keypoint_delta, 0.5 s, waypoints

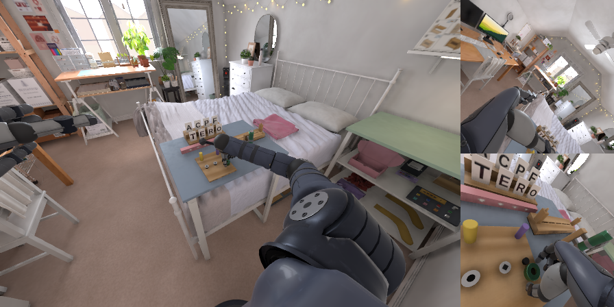R -16 558 615, 0 100 -1, 28 1 96, 28, tips 15 17 124, 15 76 125, 6 44 74, -10 40 66, -22 40 60. L -245 96 195, 26 11 96, 97 -3 -26, 96, tips 15 12 123, 21 -106 124, 4 -106 125, -13 -107 122, -28 -104 102. Camera 586, 0 64 77, 100 0 0

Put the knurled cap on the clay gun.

R499505500502500513495500489t500508500i500491500m500500500r500500500l500500500 L500500500
